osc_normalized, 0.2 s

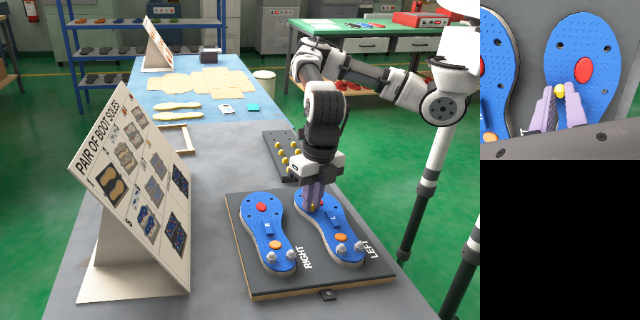R 597 252 51, 1 0 -100, -87 -49 0, 14. Base. Camera 743 902 510, 2 -88 -48, -100 -3 2

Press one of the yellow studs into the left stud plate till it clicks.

[0.000, 0.000, 0.037, 0.000, 0.000, 0.000, 1.00, 0.000, 0.000, 0.000]
